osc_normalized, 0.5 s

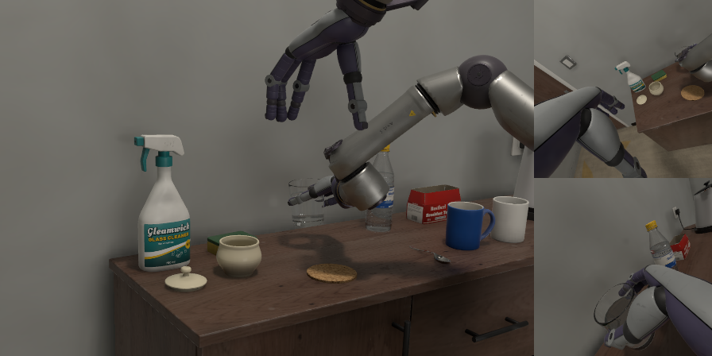R 708 -305 113, 90 -6 -42, -5 -100 5, 68, tips 16 6 139, 26 90 138, 6 91 137, -15 90 133. L 437 155 356, 0 0 -100, -99 16 0, 106, tips 17 12 136, 28 -115 137, 6 -116 138, -18 -116 134. Camera 4 984 465, 52 -83 -21, -84 -54 2

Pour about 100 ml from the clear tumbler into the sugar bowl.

[-0.090, 0.614, 0.090, -0.109, 0.217, 0.188, 0.00, 0.000, 0.000, 0.000, 0.000, 0.000, 0.000, 0.000, 0.000, 0.000, 0.000, 0.000, 0.000, 0.000, 0.000, 0.000, 0.000, 0.000, 0.000, -1.00, 0.000, 0.000, 0.000, 0.000, 0.000, 0.000, 0.000, 0.000, 0.000, 0.000, 0.000, 0.000]
